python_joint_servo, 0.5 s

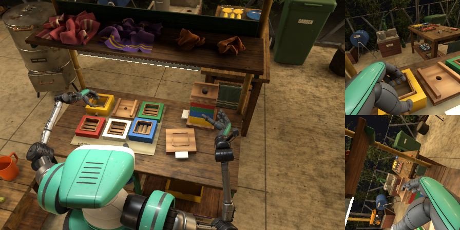R joints 28 50 20 127 -119 64 -61, 524 -294 397, 63 77 10, 75 -56 -36, 96, tips 15 -12 123, 21 106 124, 4 106 125, -13 107 122, -28 104 102. L joints 58 56 -27 64 87 -55 1, 665 433 130, 24 -47 -85, -97 -13 -20, 43, tips 15 -18 124, 21 -76 125, 4 -76 125, -12 -77 122, -27 -79 109. Torso joints 236. Base. Camera -303 -376 1264, 65 21 -73, 31 -95 0
right.servo_j([0.496, 0.874, 0.347, 2.210, -2.069, 1.113, -1.068])
right.gripper.move(0.096)
right.move_thumb(0.015, -0.012, 0.123)
right.move_index(0.021, 0.106, 0.124)
right.move_middle(0.004, 0.106, 0.125)
right.move_ring(-0.013, 0.107, 0.122)
right.move_little(-0.028, 0.104, 0.102)
left.servo_j([1.015, 0.973, -0.473, 1.113, 1.519, -0.961, 0.019])
left.gripper.move(0.043)
left.move_thumb(0.015, -0.018, 0.124)
left.move_index(0.021, -0.076, 0.125)
left.move_middle(0.004, -0.076, 0.125)
left.move_ring(-0.012, -0.077, 0.122)
left.move_little(-0.027, -0.079, 0.109)
torso.move(0.236)
base.move(0.000, 0.000, 0.000)

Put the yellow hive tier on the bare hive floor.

right.servo_j([0.496, 0.873, 0.346, 2.209, -2.069, 1.112, -1.069])
left.servo_j([1.035, 0.946, -0.491, 1.084, 1.498, -0.966, 0.006])
left.move_thumb(0.015, -0.017, 0.124)
